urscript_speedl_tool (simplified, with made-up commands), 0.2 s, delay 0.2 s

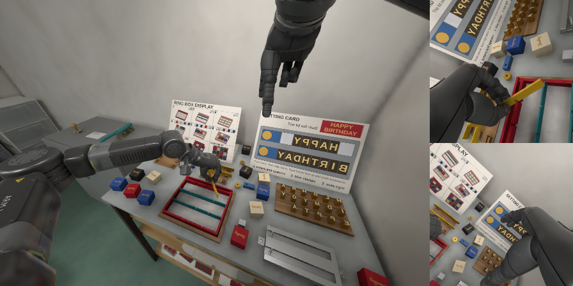R 108 104 304, 0 100 0, 25 0 97, 96, tips 15 -12 123, 24 105 124, 6 106 125, -10 40 66, -21 39 59. L -19 445 381, 5 100 1, -95 5 -30, 0, tips 15 -39 124, 24 -52 125, 7 -52 125, -10 -42 56, -22 -41 51. Base. Head 15 31. Camera 544, -1 58 82, 100 2 0

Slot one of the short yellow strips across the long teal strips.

right: speedl(in_tool([0.000, 0.000, 0.000, 0.00, 0.00, 0.00]), a=5)
right: rq_move(0)
right: set_thumb([0.000, 0.000, 0.000])
right: set_index([0.000, 0.000, 0.000])
right: set_middle([0.000, 0.000, 0.000])
right: set_ring([0.000, 0.000, 0.000])
right: set_little([0.000, 0.000, 0.000])
left: speedl(in_tool([0.057, 0.011, 0.006, 0.00, 0.03, 0.70]), a=5)
left: rq_move(255)
left: set_thumb([0.000, 0.000, 0.000])
left: set_index([0.000, 0.000, 0.000])
left: set_middle([0.000, 0.000, 0.000])
left: set_ring([0.000, 0.000, 0.000])
left: set_little([0.000, 0.000, 0.000])
set_base([0.000, 0.000, 0.00])
set_head([0.00, 0.00])
